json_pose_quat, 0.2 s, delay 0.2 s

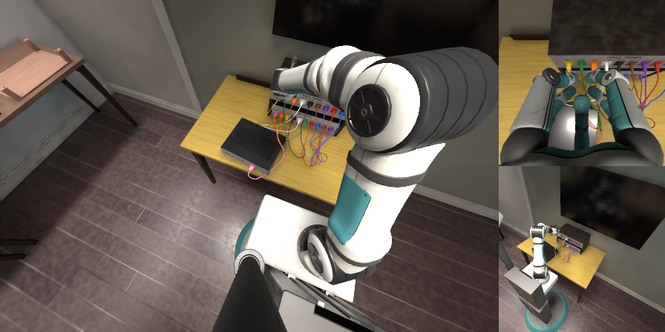R 656 288 1087, 72 1 -70, -56 -59 -58, 25, tips 0 -22 147, 21 -7 147, 11 15 147, 12 -17 93, -18 -6 147. Base. Camera -2 211 1637, 39 16 -91, 37 -93 0
{"arm": {"position": [0.656, 0.288, 1.087], "rotation": [0.179, -0.821, 0.417, -0.347], "gripper": 0.025, "thumb": [0.000, -0.022, 0.147], "index": [0.021, -0.007, 0.147], "middle": [0.011, 0.015, 0.147], "ring": [0.012, -0.017, 0.093], "little": [-0.018, -0.006, 0.147]}, "base": [0.000, 0.000, 0.000]}

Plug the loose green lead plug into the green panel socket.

{"arm": {"position": [0.632, 0.288, 1.114], "rotation": [0.178, -0.821, 0.418, -0.345], "gripper": 0.026, "middle": [0.011, 0.014, 0.147], "ring": [0.012, -0.017, 0.094]}}
